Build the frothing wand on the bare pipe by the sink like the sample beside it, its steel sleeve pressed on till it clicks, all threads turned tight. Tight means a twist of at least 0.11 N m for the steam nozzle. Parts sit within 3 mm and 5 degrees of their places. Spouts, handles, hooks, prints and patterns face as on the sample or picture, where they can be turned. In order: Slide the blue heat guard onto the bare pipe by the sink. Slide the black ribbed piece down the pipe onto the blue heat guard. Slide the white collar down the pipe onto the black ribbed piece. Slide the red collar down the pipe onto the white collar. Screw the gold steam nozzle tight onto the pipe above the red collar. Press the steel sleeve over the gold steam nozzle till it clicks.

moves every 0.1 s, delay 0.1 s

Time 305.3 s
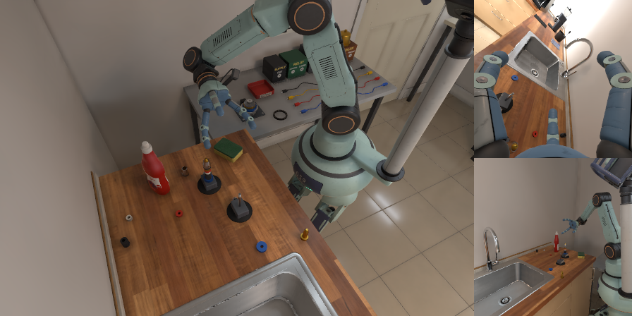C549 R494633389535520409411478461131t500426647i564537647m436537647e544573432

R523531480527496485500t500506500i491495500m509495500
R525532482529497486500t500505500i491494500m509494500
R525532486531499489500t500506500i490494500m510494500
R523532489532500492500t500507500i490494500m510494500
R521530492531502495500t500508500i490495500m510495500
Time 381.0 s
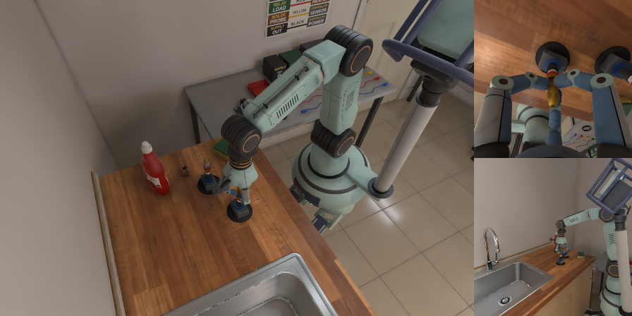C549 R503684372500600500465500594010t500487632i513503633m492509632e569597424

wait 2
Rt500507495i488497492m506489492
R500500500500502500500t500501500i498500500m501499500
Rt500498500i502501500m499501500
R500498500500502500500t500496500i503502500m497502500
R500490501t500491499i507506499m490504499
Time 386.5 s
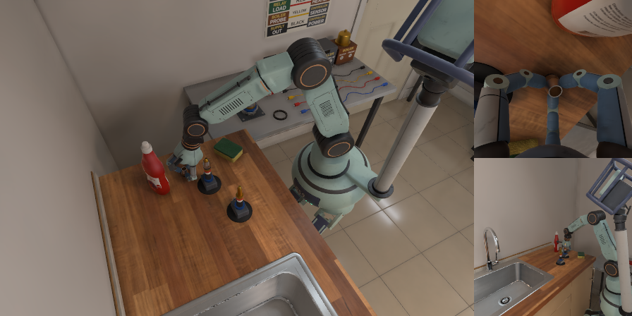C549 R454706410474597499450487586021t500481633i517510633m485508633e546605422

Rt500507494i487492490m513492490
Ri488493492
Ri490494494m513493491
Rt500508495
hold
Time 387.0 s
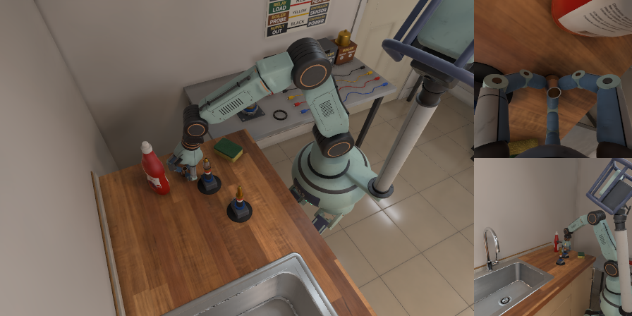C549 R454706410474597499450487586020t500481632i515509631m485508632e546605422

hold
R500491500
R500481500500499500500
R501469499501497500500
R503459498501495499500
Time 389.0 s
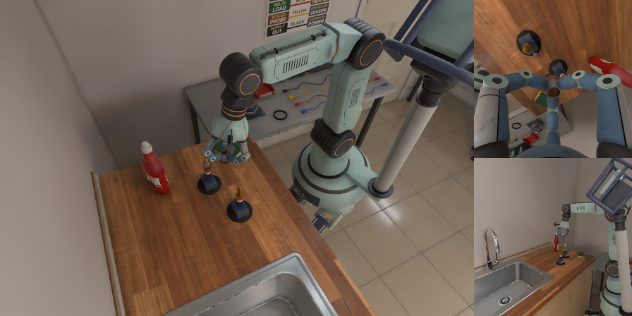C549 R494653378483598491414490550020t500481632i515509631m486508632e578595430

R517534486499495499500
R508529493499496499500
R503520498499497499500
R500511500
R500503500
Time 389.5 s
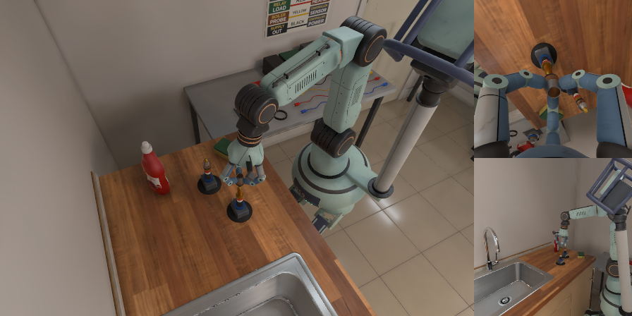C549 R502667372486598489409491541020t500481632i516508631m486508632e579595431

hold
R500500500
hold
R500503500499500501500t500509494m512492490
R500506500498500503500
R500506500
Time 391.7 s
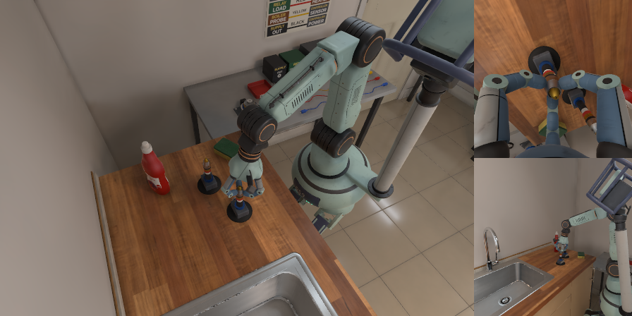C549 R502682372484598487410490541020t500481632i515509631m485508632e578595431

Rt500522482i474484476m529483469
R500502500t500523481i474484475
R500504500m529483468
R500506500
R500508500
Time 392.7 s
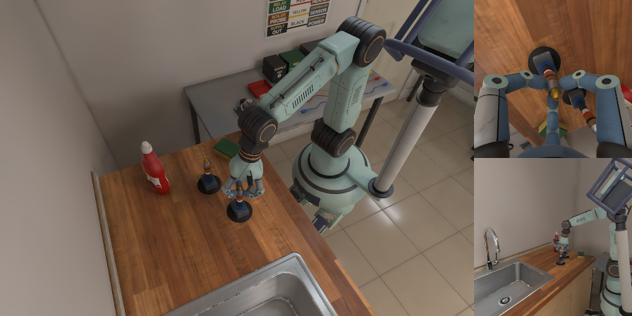C549 R502682372483598487410490542020t500482631i515510631m485509632e578595431

R499509500
R499505500
R499502500
R500500500
R500499500
R500498500
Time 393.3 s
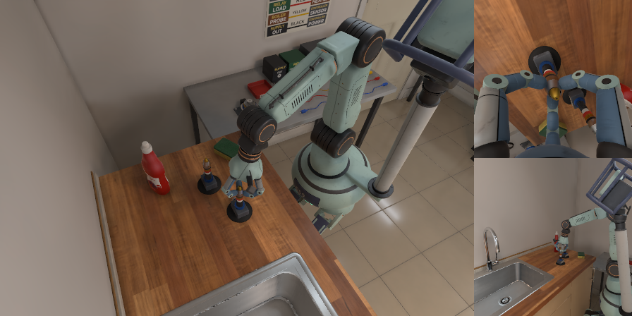C549 R502682372484598488410490541019t500481632i515509632m485508632e578595431

hold
hold
R500500500500500500500
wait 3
R500499500499501501500t500514490i481489484m521489483
R500498500499502501500t500503499i496498498m504498498
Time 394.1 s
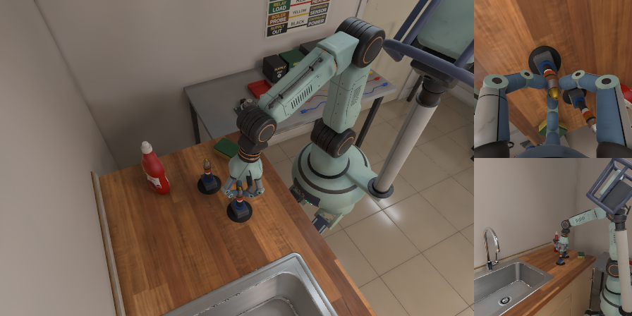C549 R502682372484598488410491541019t500481632i515509632m485508633e578595430

Rt500498500i501501500m499501500
R500499499500502500500t500496500i503502500m497502500
R500499499500502500500t500492500i507504500m492505500
R500498500500502500500t500489500i511506500m488507499
R500490501t500493500i509504500m491506499
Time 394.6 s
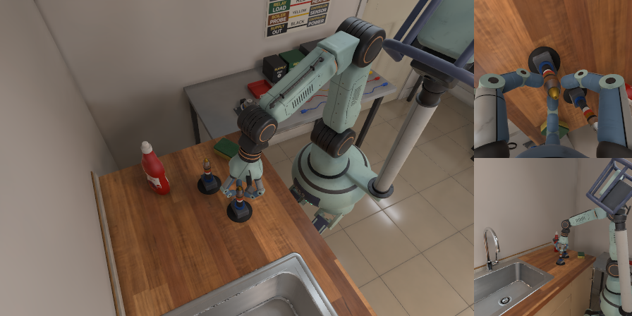C549 R502681372483598488411490545031t500475632i519512632m480511633e578595431

R501480501i505502500m495503500
R502468501498499503500m499501500
R506460504496498505500
R516462512495497508500
R525470520493496510500
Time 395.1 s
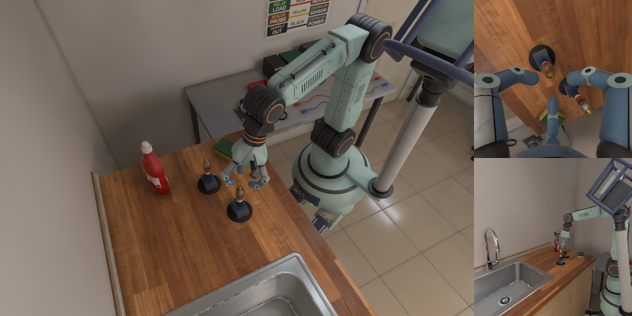C549 R504666373478596484411487544044t500470632i526515632m473515632e584595435

R532480525493496511500
R534486527493496510500
R527491521495497507500
R518494513498499504500
R508497506
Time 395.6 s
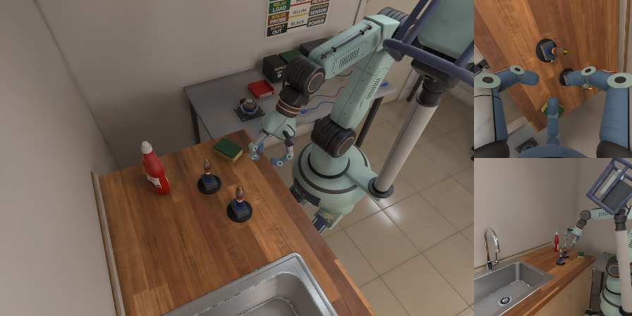C549 R519657385463588471412477541044t500470632i526515632m473515632e610599454

hold
hold
hold
hold
hold
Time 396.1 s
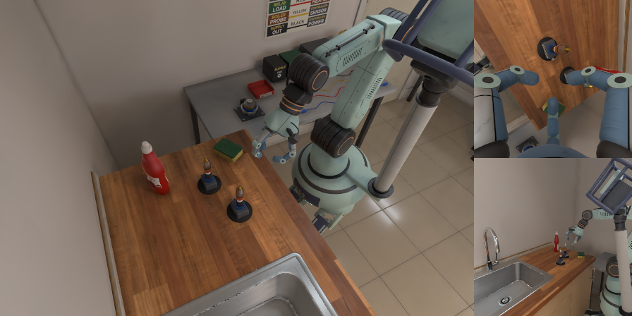C549 R520657386463588471412476541044t500470632i526515632m473515632e612600457

hold
hold
hold
hold
hold
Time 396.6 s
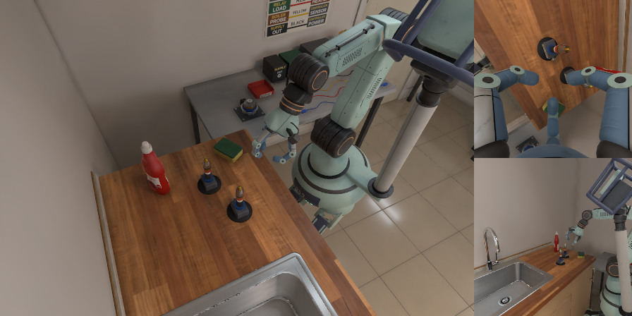C549 R520657386463588471412476541044t500470632i526515632m473515632e612600457

done
